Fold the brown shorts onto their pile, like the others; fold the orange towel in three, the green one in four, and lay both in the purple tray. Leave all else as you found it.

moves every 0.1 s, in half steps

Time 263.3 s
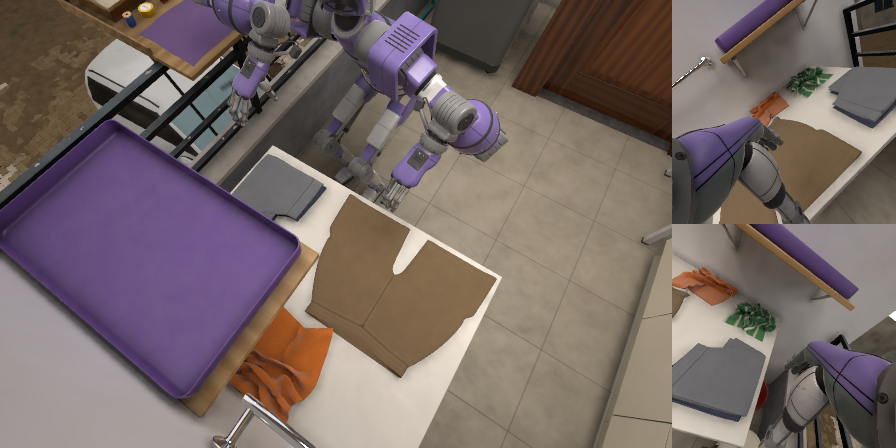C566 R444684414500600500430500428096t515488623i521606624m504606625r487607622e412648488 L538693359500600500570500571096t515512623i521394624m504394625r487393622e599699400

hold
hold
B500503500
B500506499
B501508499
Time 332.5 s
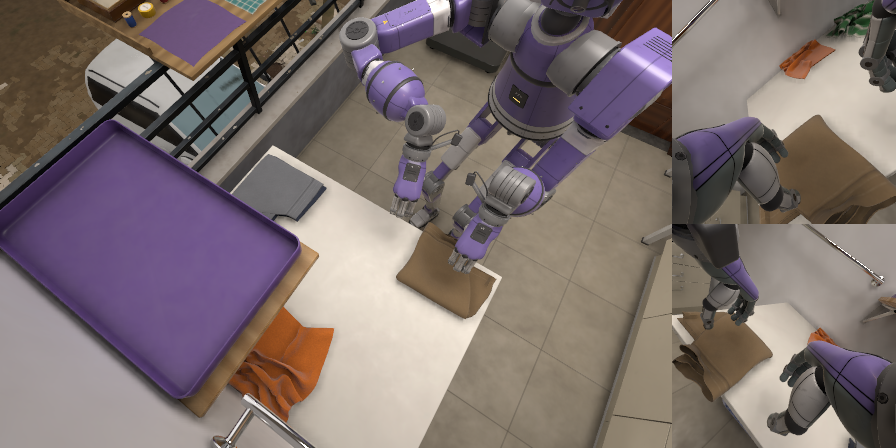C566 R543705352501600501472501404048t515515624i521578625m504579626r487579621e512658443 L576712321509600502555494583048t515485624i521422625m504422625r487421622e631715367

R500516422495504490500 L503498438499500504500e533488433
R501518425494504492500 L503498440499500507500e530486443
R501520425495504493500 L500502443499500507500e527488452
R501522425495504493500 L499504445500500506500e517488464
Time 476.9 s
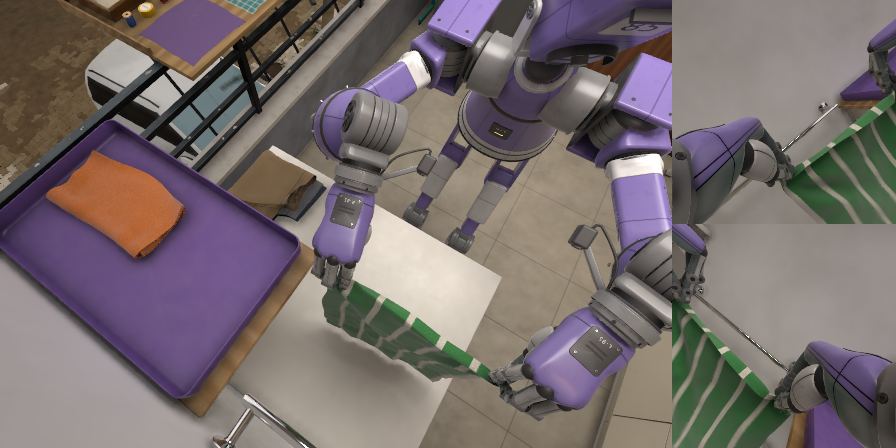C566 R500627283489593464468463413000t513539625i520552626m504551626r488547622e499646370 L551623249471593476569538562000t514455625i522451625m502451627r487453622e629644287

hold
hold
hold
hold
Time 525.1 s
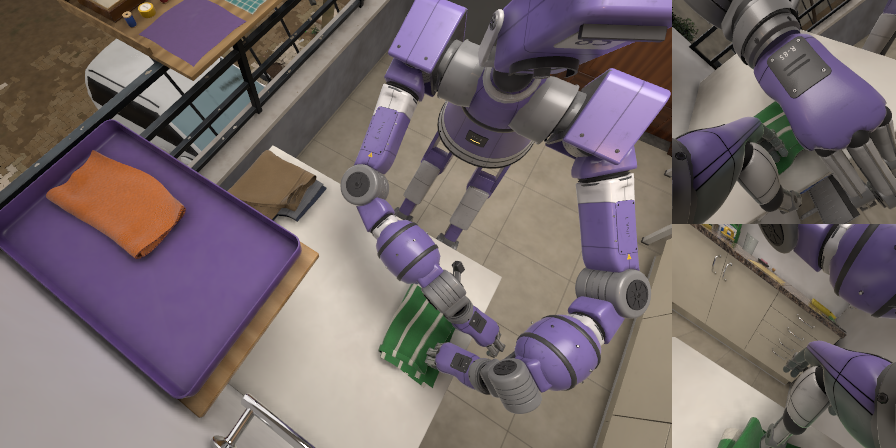C566 R583727275512599492582486445090t515494624i521599626m504600626r488599622e514680351 L568726256520597487582476447053t515487624i521420625m504420626r487419621e635675289

R518504489e513484485 L519502488
R514504491e511486488 L517502491
R510504495
L503500497
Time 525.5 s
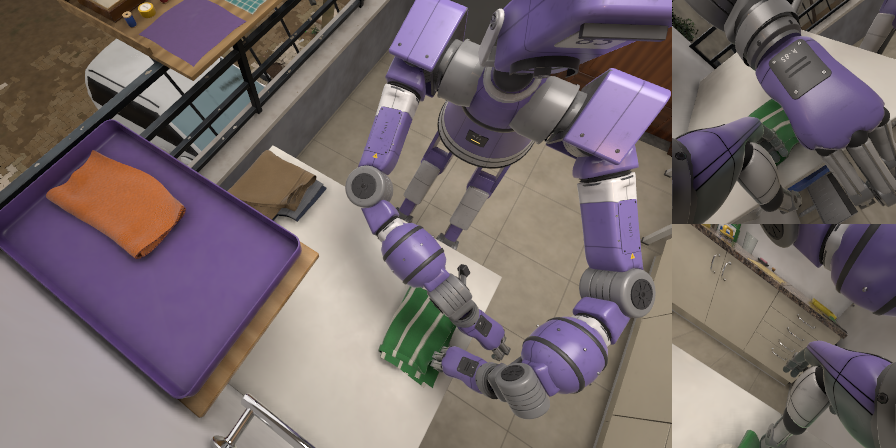C566 R586728274511599492582486445090t515494624i521599626m504600626r488599622e516677349 L571727255520597487582476447053t515487624i521420625m504419626r487419621e637675290

hold
hold
R500490500500502500500t500503500i500499500m500498500r500498500 L501490501501496501500
R499480501500506500500t500508500i500493500m500493500r500492500e486478495 L504480498502494504500
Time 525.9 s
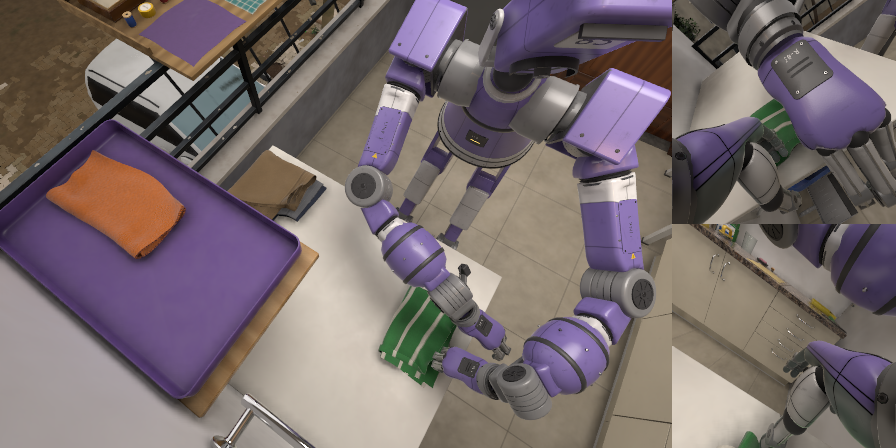C566 R586726274511599492582486444088t515496625i521598626m504599626r488598622e516677349 L571725255520597488583477449053t515487624i521420625m504419626r487419621e637675290

R496466504501508501500t500512500i500490500m500489500r500489500e474464493 L508466497503490506500
R493462507501512501500t500511500i500490500m500489500r500489500e471466496 L513458495503486506500
R488464511501518501500t500510500i500491500m500489500r500491500 L517454494503480508500
R485468513501524501500t500503500i500499500m500499500r500496500 L519454493505476510500
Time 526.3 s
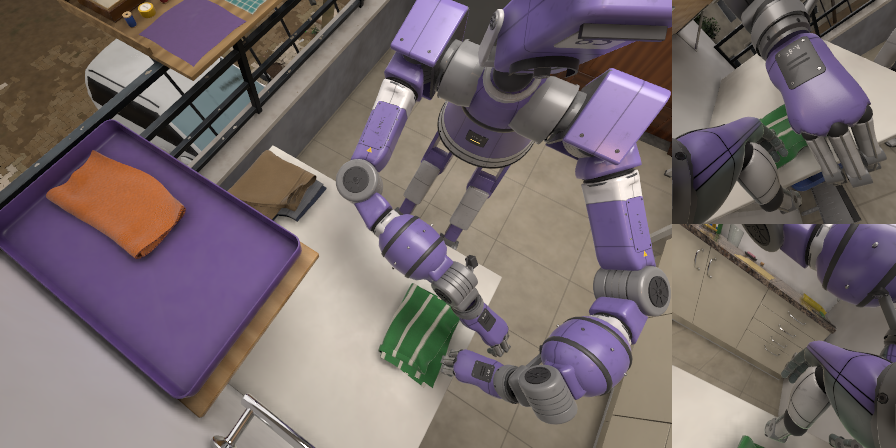C566 R584720275510599492577487437064t515507625i521587626m504587626r488586622e511671348 L573718254516598491588481456053t515487624i521420625m504419626r487419621e642672289

R482476516503528503500t500509500i500496500m500498500r500497500 L521462495505472510500
R482482516504532501500t500502500i500498500m500498500r500498500 L521468498502470510500
R480486517504534501500 L524472500502468510500e556484513
R477488520503536503500t500502500i500500499 L528472501502466510500
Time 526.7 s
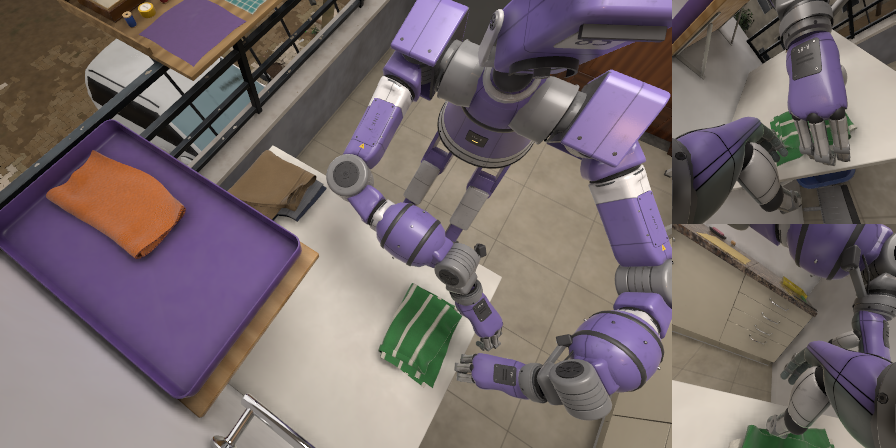C566 R579715279506600492558490419056t515512625i521583626m504583626r488583622e505670351 L578710253510599497597490479053t515487624i521420625m504419626r487419621e652670291

R474490523503536503500t501510499i500496499m500497499 L528474501503466511500
R473490521504536501500t500501500i500500499m500499500 L528476501502468513500
R473492521503534500500t500496500i500499500e486504512 L528478501502468510500
R474494520501534501500m500501500e489504512 L528478501502468510500
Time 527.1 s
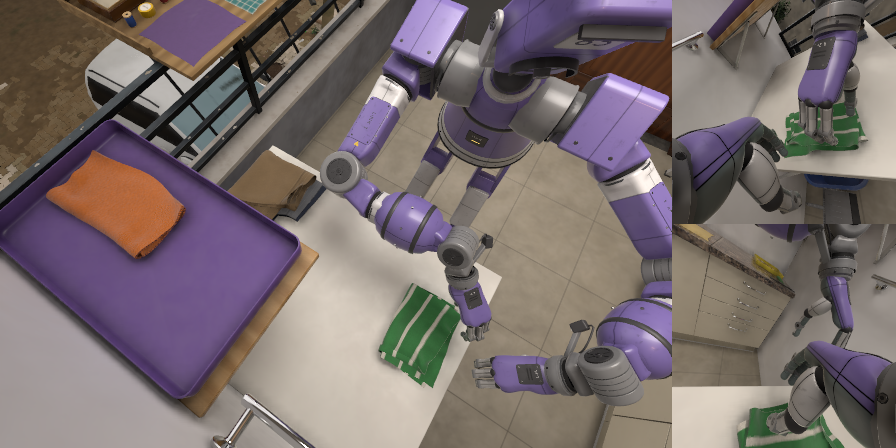C566 R573713284503600493536492407053t515514625i521582625m504582626r488583622e502671354 L584705254503600499600497503053t515487624i521420625m504419626r487419621e663666296

R478498518503536503500t500496500e496508507 L523482502500470508500
R482502516504536501500e504512504 L519484503499474507500
R485506513503534500500e506514503 L516488503499476507500
R485506513503534500500e509512502 L517488502499476507500
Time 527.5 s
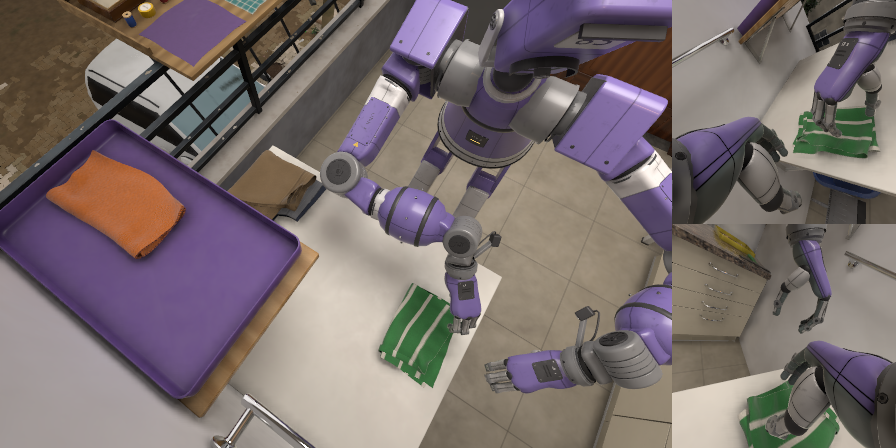C566 R569714287502600494510494401056t515511624i521582625m504583625r488583622e502674355 L588701255497600499597503523053t515487624i521420625m504419626r487419621e672661300

R485508513503536500500 L516492503497476506500
R487508515503534500500 L514490502497476506500
R487514515503534500500 L514490502497476506500
R486514512503534503500 L514490502497476506500
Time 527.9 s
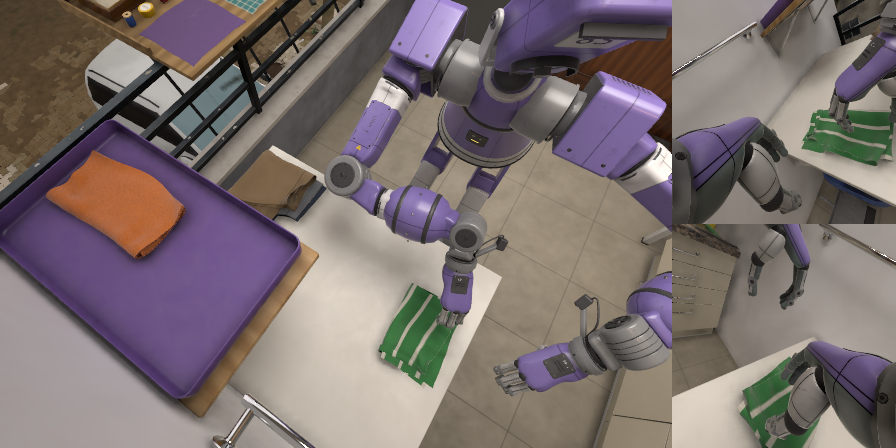C566 R566716290501600496485496401056t515511624i521582625m504583625r488583622e504677356 L591699255493600496592508540053t515487624i521420625m504419626r487419621e679654304

R486516512503534503500 L516492503497478506500
R485516513503534500500 L516492503497478506500
R488516513503532500500e513512498 L513492504497478506500
R488514511503528500500 L510494504499480504500
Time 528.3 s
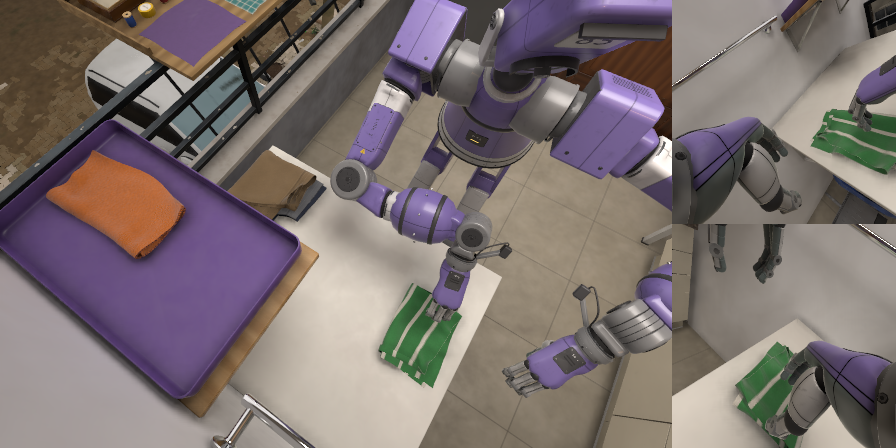C566 R563719293500600498461498408056t515511624i521582625m504583625r488583622e508681356 L593697256490599493583512554053t515487624i521420625m504419626r487419621e683647308

R490512508501520501500 L507496504499486504500
R495508506501514501500 L504498501500492503500
L501500501
R500502500500502500500 L500500500500498500500
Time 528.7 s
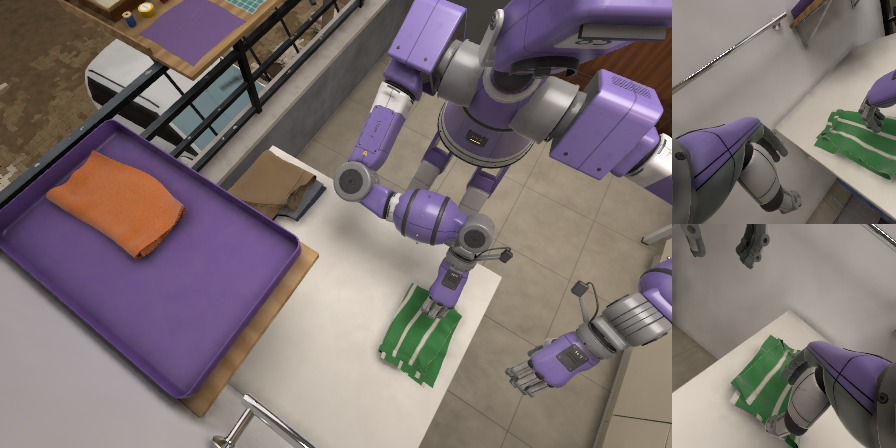C566 R562721294499600499454498411056t515511624i521582625m504583625r488583622e510682356 L594697256489599492580514558053t515487624i521420625m504419626r487419621e684644309

hold
hold
R500504500
R500510500500502500500
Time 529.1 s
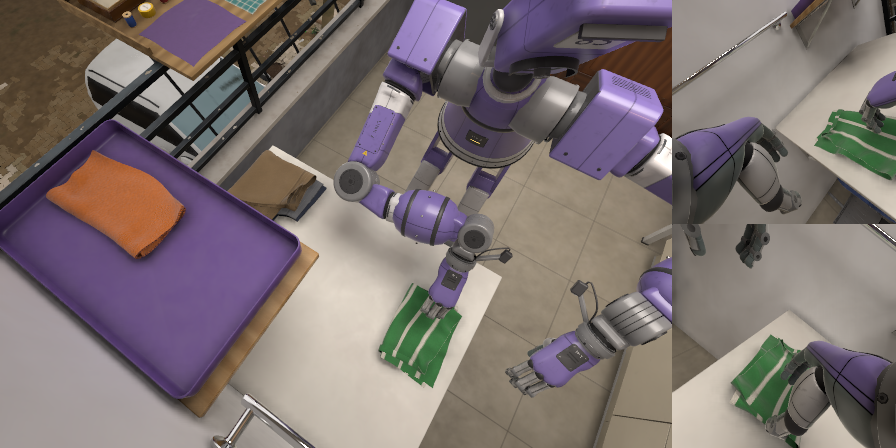C566 R562721294499600498454498411056t515511624i521582625m504583625r488583622e510682356 L594697256489599492580514559053t515487624i521420625m504420626r487419621e684644309

R500516500
R501520501499502501500
R500526500497502500500
R500530500497504500500
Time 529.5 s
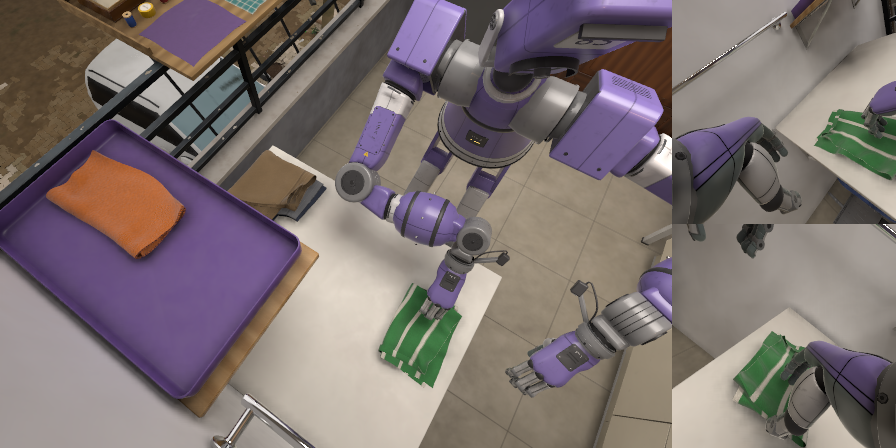C566 R562726294499600497452497412056t515511624i521582625m504583625r488583622e510684357 L594697256489599492580514559053t515487624i521420625m504419626r487419621e684644309

R499532501
R501530501
R500528500
R500524500
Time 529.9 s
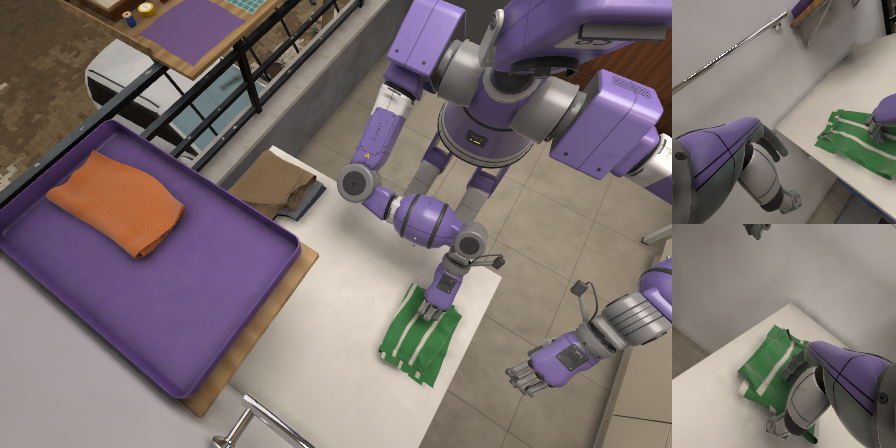C566 R562732294498600497451497413056t515511624i521582625m504583625r488583622e511687359 L594697256489599492580514559053t515487624i521420625m504419626r487419621e684644309

R500518500e501500501
R500514500
hold
Ri500501500
hold
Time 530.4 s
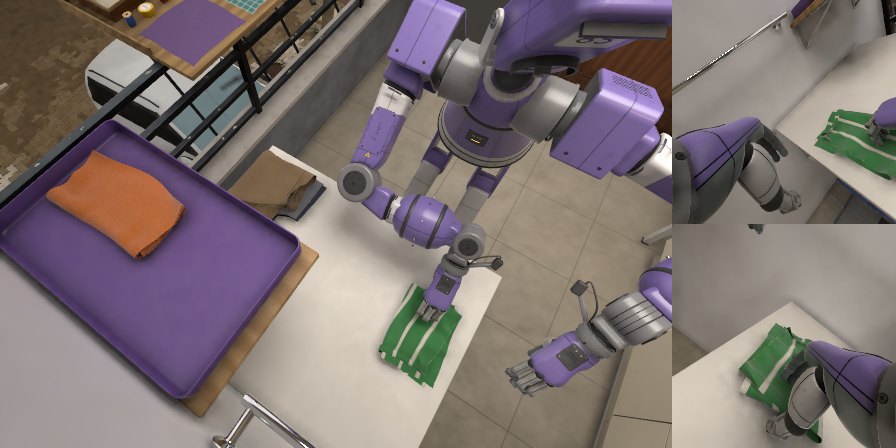C566 R562734294499600497451496413056t515511624i521582625m504582625r488583622e512687359 L594697256489599492580514559053t515487624i521420625m504419626r487419621e684644309

hold
R499508499t500505500i500495500m500495500r500495500
R497508497
R497508494499500501500i500495500r500495500
Ri500495500m500496500r500495500
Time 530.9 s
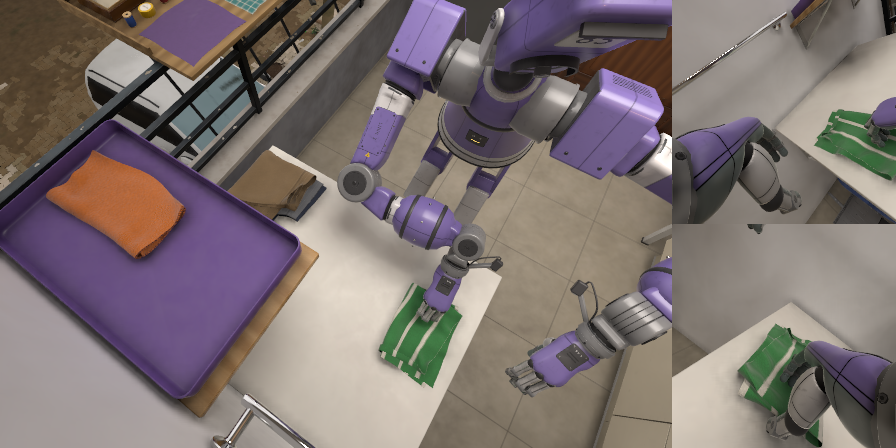C566 R562733293498600496451496413051t514511624i521577625m504578625r488578622e512687359 L594697256489599492580514559053t515487624i521420625m504420626r487419621e684644309

R496508496i500496500m500496500r500495500
R494508495t501505500i500495500m500496500r500495500
R494508495499502501500t501506500i500496500m500496500r500494500
R496508496i500496500m500496500r500494500
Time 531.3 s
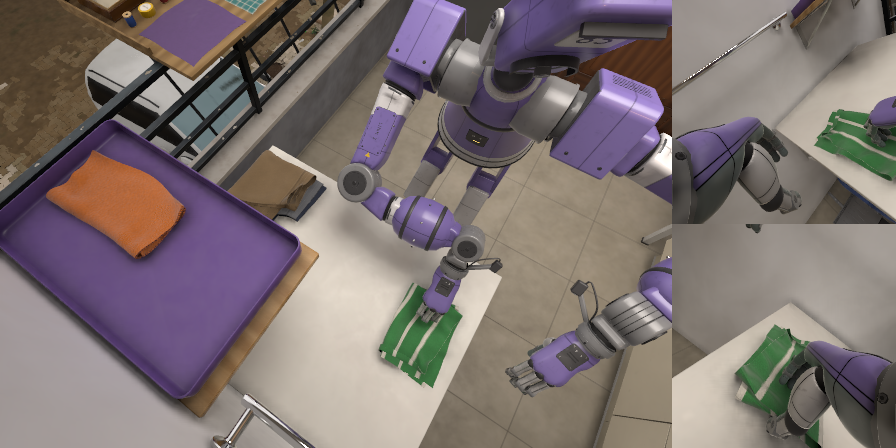C566 R561733292498600496450496413046t514511624i521572625m504573625r488571622e512687359 L594697256489599492580514559053t515487624i521420625m504419626r487419621e684644309

R496508496i500496500m500496501r500494500
R494508495499500501500t501506500i500496500m500496500r500494500
R494508495t501507500i500496500m500496500r500494500
R494508495i500496500m500495500r500494500
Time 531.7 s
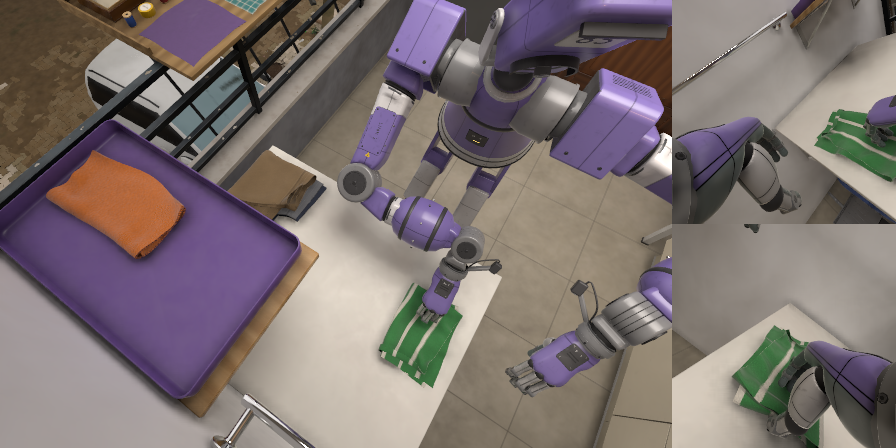C566 R561733291498600496451495413041t515513624i521568625m504569625r488563622e512687358 L594697256489599492580514559053t515487624i521420625m504419626r487419621e684644309

R494508495497500503500t500507500i500495500r500494500
R494508495t500508500m500496500r500494500
R494508495i500495500m500495500r500494500
R494508495t500508500i500495500m500495500r500494500
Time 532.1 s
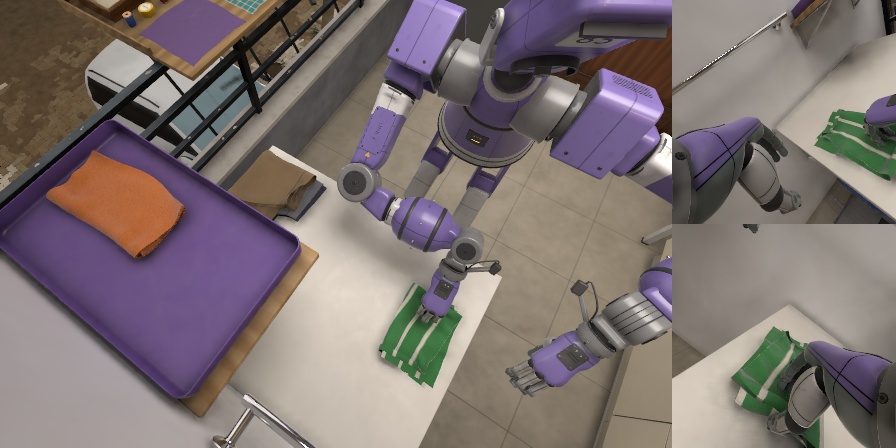C566 R560733290498600495451494413034t515514625i521563625m504564625r488556622e511687358 L594697256489599492580514559053t515487624i521420625m504420626r487419621e684644309

R495508493t500509500i500495500m500495500r500494500
R495508493t500509500i500495500m500495500r500494499
Rt501510499i500495500m500495500r500494499
R494510497t501511499i500494500m500495500
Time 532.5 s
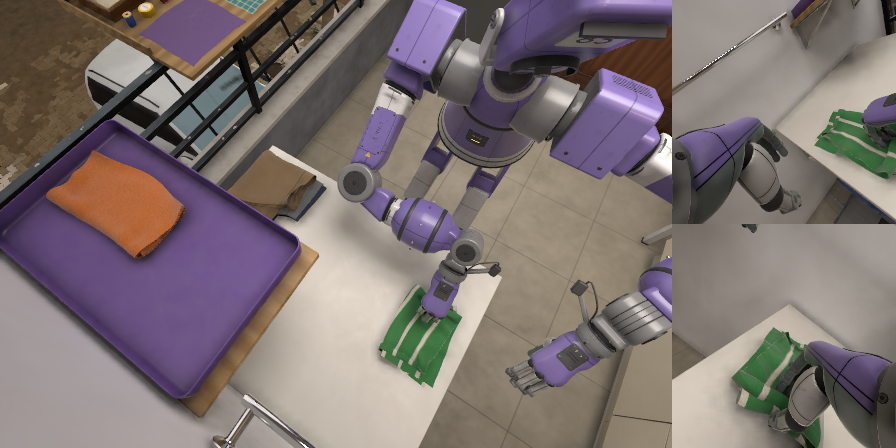C566 R560733289498600495451494413025t514518625i521558626m504558625r488549621e512686358 L594697256489599492580514559053t515487624i521420625m504420626r487419621e684644309

Rt501512499i500494500m500495500r500497500
Ri500493500m500495500
Rt501509500i500493499m500495500
Rt501508500i500493498m500495500
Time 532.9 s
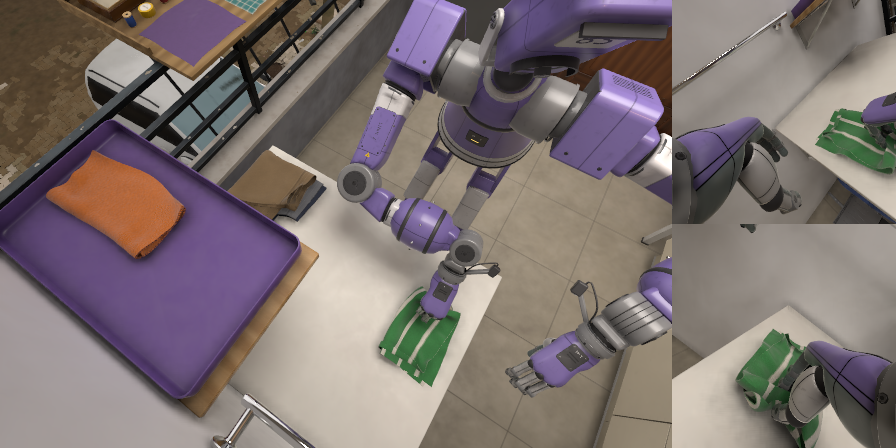C566 R560733289497600494451493413010t514527625i521552626m504553625r488547622e511686358 L594697256489599492580514559053t515487624i521420625m504419626r487419621e684644309

Rt501507500i500494498m500495500
Rt501509500m500495500
Rt500508499m500500499
Rt501512497i500496499m501497499
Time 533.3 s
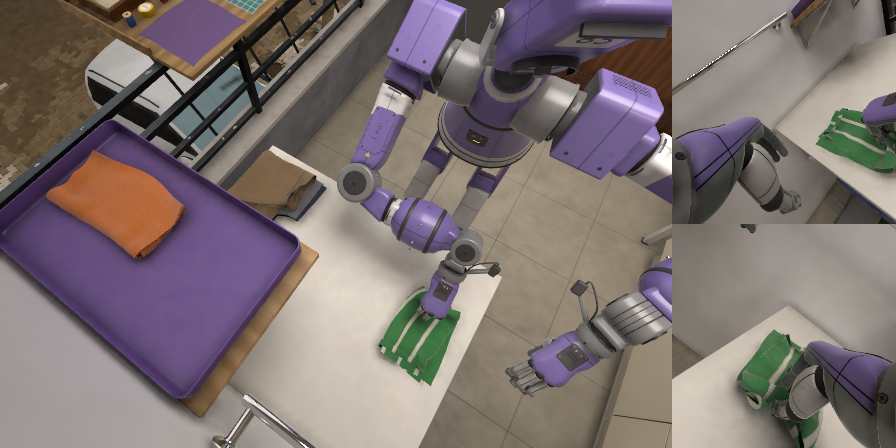C566 R560733289497600494451493413005t515529626i521549625m504551626r488547622e512686358 L594697256489599492580514559053t515487624i521420625m504419626r487419621e684644309

R499510501t502519495i499492497m501494498
R497506500499500501500t503526491i498487494m501492497
R499500499t502527490i498487494m500492496
R499492499499500501500t502528489m500492496
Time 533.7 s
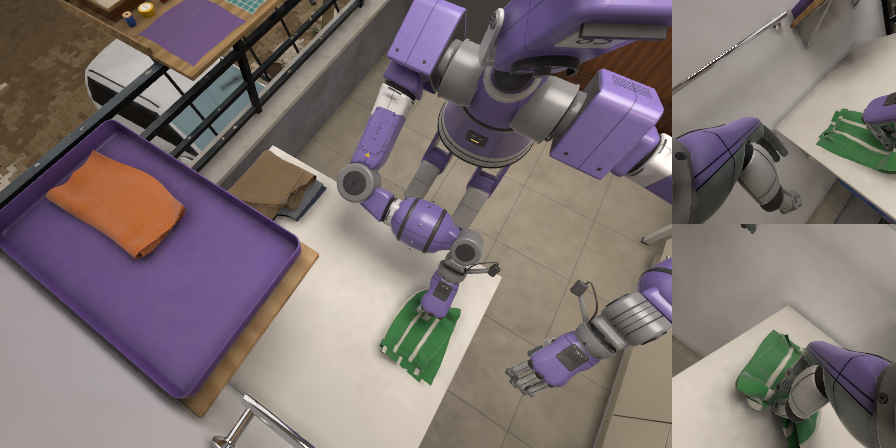C566 R559733289497600494451493413000t516531625i525544624m504548625r488547622e511686358 L594697256489599492580514559053t515487624i521420625m504419626r487419621e684644309

R499484499497500503500
R497476497496500502500
R497474497496500502500e493486493
R497474497494500503500t502529489
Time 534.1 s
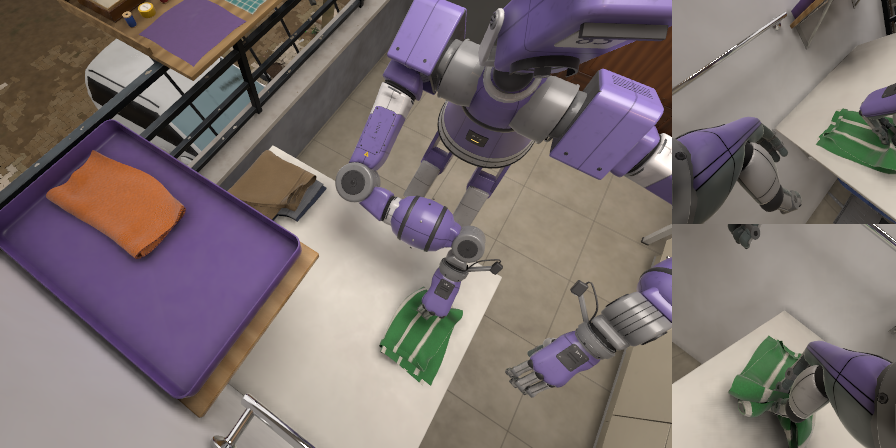C566 R559729288495599491451490413000t515531625i524544624m503547624r488547622e510685357 L594697256489599492580514559053t515487624i521420625m504419626r487419621e684644309

R497474497493500505500
R497472497493500505500
R496472496493500505500
R496478496493500505500
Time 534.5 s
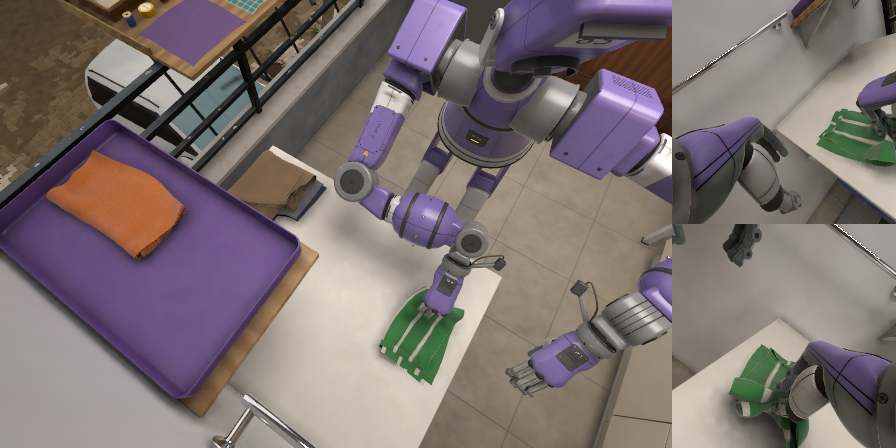C566 R558722287492599486451483414000t515531625i524544624m503547624r488547622e510683356 L594697256489599492580514559053t515487624i521420625m504419626r487419621e684644309

R496480496493500505500
R497484497494500503500
R499488499496500502500
hold
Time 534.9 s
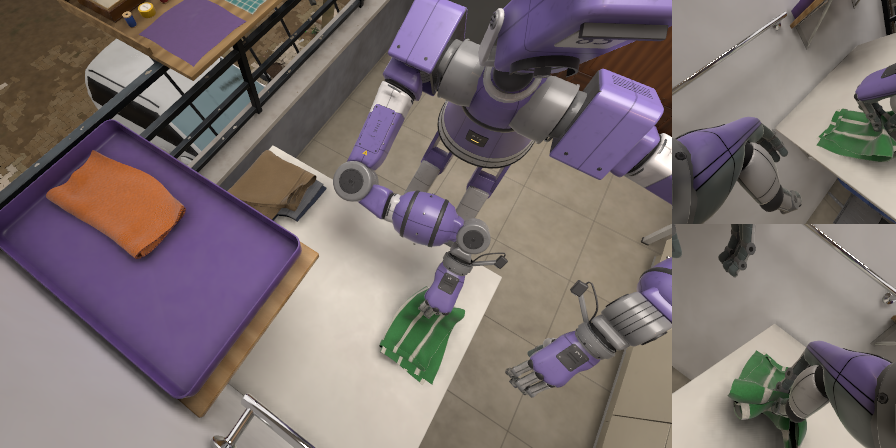C566 R557719287490598482452479415000t515531625i524544624m503547624r488547622e509682356 L594697256489599492580514559053t515487624i521420625m504419626r487419621e684644309

hold
hold
R497492497499500501500
R495482493496500502500
R492470490494500503500e492482490
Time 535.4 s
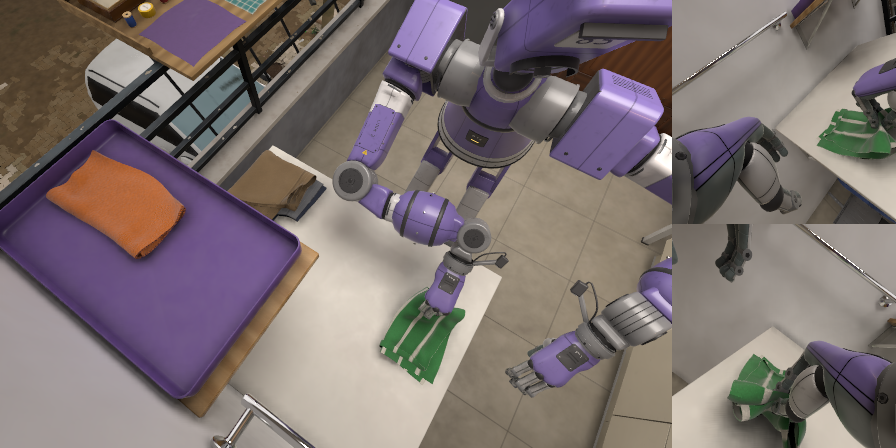C566 R557717286489597481452478415000t515531625i524544624m503547624r488547622e509681356 L594697256489599492580514559053t515487624i521420625m504419626r487419621e684644309

R489462488493500505500e491476489
R484452485492500506500e490476491
R482444484490500505500e488474492
R481440485489500506500e485472492
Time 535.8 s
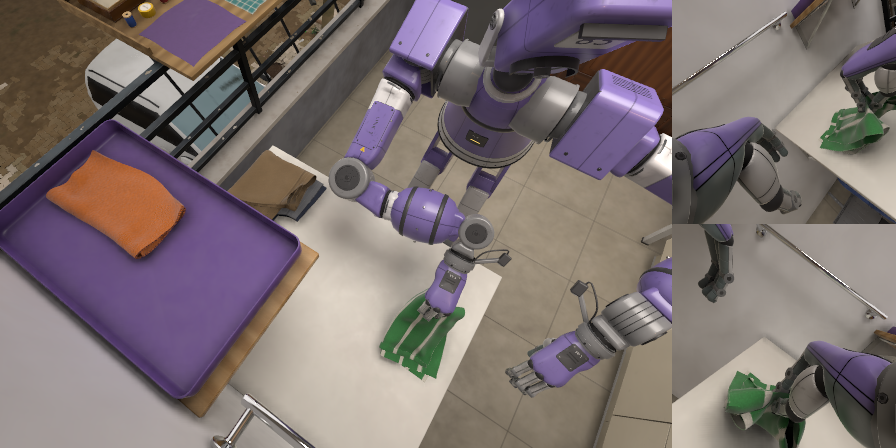C566 R554708283486596475453471417000t515532625i524544624m503547624r488547622e507676353 L594697256489599492580514559053t515487624i521420625m504420626r487419621e684644309

R480440487489500506500e485472492
R478444488489500506500e486474495
R478442488489500506500e486472495
R475440491490500505500e483470498
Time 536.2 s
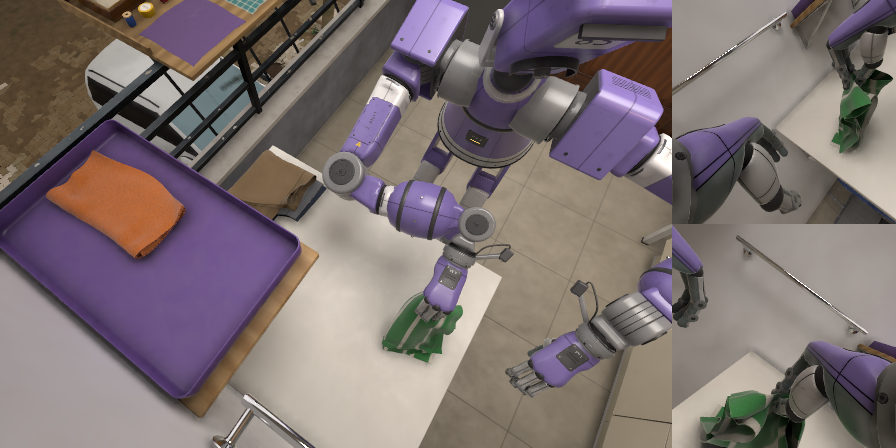C566 R549694280481592466454461420000t515532625i524544624m503547624r488547622e503670352 L594697256489599492580514559053t515487624i521420625m504419626r487419621e684644309

R474444496493500505500m502494497e480472501
R470444497493500505500e478472504
R469446499493500505500e478474507
R467446500493502505500m500493497e475474510
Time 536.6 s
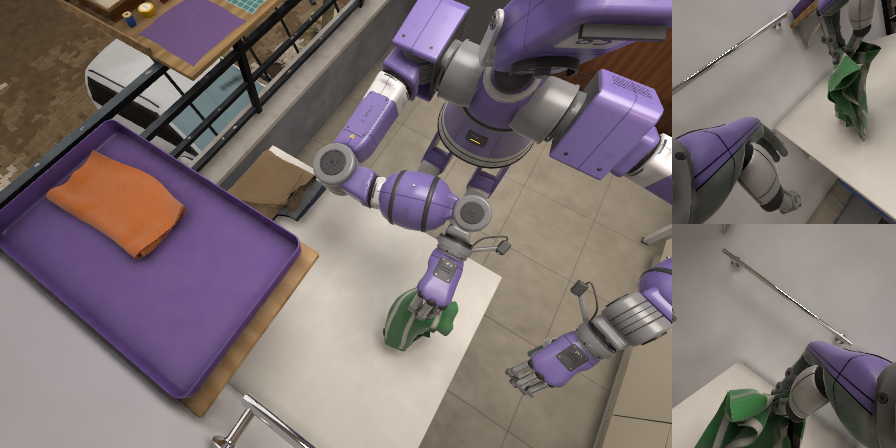C566 R542682279478590462456456422000t515532625i524544624m505548625r488547622e499664353 L594697256489599492580514559053t515487624i521420625m504419626r487419621e684644309

R466448502492502503500e475474510
R468446503492500503500e474472511
R468446503493500505500
R470442503493500505500
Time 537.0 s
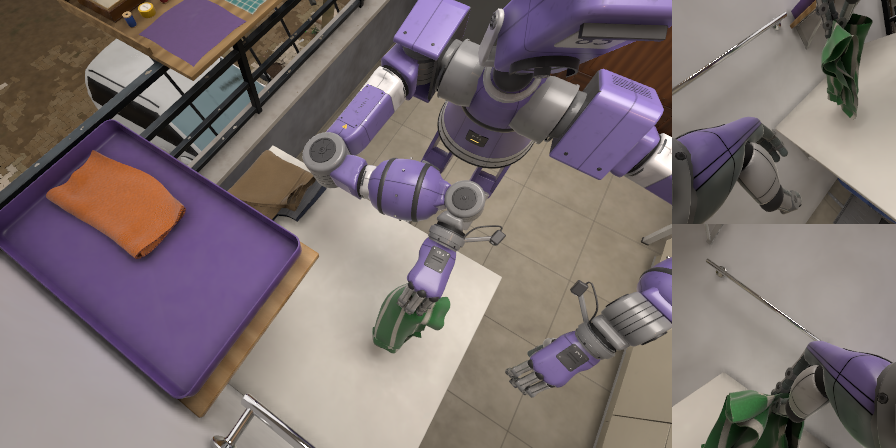C566 R535670280476587457457451425000t515532625i524544624m504547625r488547622e494658355 L594697256489599492580514559053t515487624i521420625m504420626r487419621e684644309

R475444501494500503500
R475442501494502503500
R475440501
R476440503497502503500e483464506
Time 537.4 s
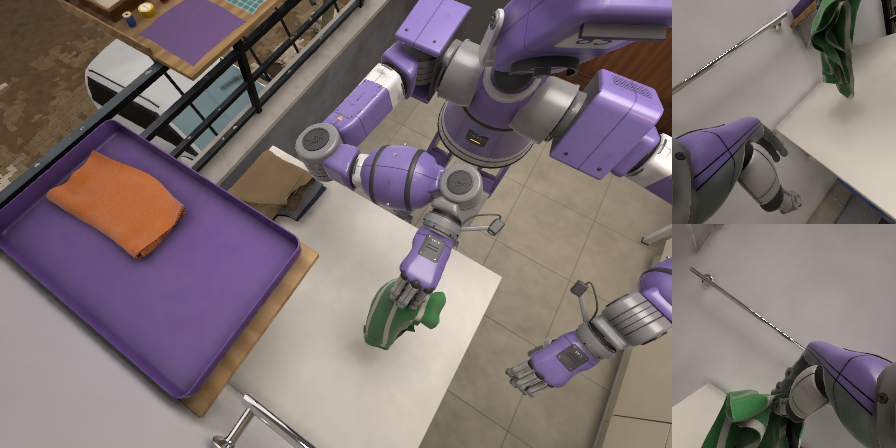C566 R530657280474585454457447427000t515532625i524544624m504547625r488547622e491653356 L594697256489599492580514559053t515487624i521420625m504419626r487419621e684644309

R477442501496500504500e486464506
R480448501494500503500e489470506
R485454502
R487466502499502501500
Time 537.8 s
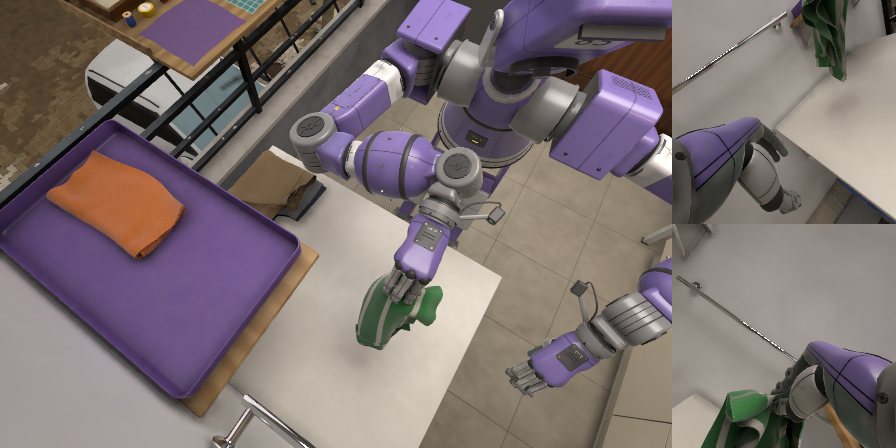C566 R526647280472583452458445428000t515532625i524544624m504547625r488547622e488646358 L594697256489599492580514559053t515487624i521420625m504419626r487419621e684644309

R490474502499502501500
hold
hold
R500500500
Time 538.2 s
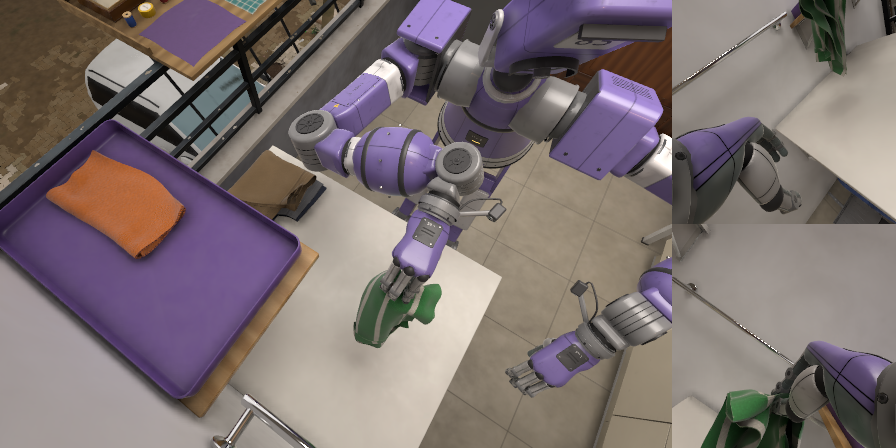C566 R525645280471583452458444429000t515532625i524544624m504547625r488547622e488645358 L594697256489599492580514559053t515487624i521420625m504420626r487419621e684644309

hold
hold
hold
hold
hold
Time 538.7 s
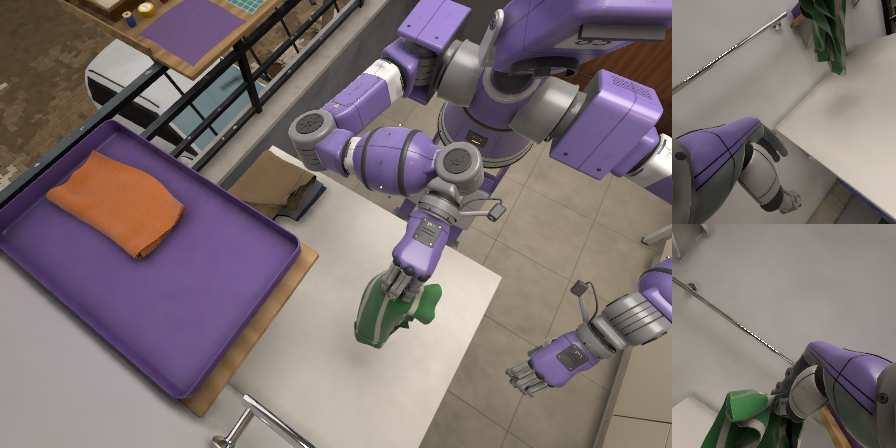C566 R525645280471583452458444429000t515532625i524544624m504547625r488547622e488645358 L594697256489599492580514559053t515487624i521420625m504420626r487419621e684644309

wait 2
R500490500
R500476500497500500500
R499462499496500502500
R496452499496500502500
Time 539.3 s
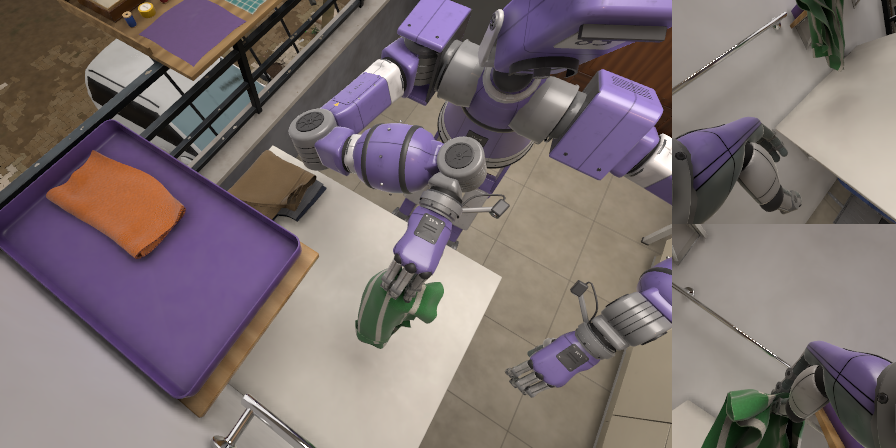C566 R525640280471582451458443430000t515532625i524544624m504547625r488547622e488643357 L594697256489599492580514559053t515487624i521420625m504419626r487419621e684644309

R493440499494500503500e500464500
R490430499494500503500e503456500
R489430498494500503500e500460503
R486430495493500505500
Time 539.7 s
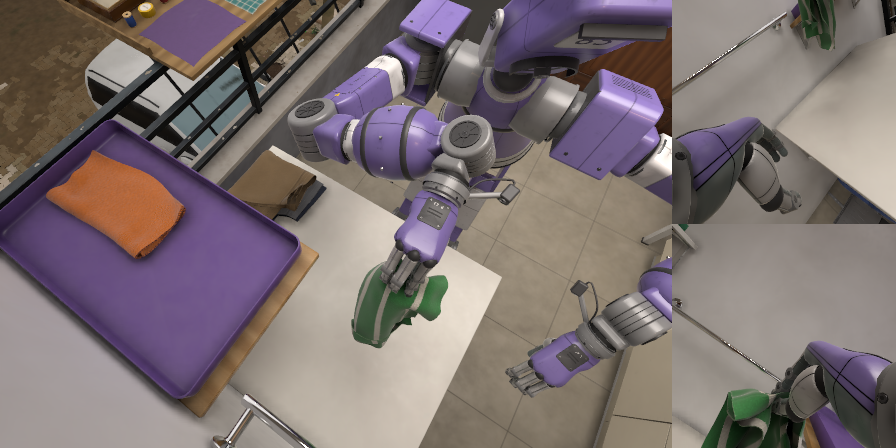C566 R523626280469580448459440432000t515532625i524544624m504547625r488547622e489635357 L594697256489599492580514559053t515487624i521420625m504420626r487419621e684644309

R481432494493500505500
R480432495494500503500
R477434495493500505500
R476432494493500505500
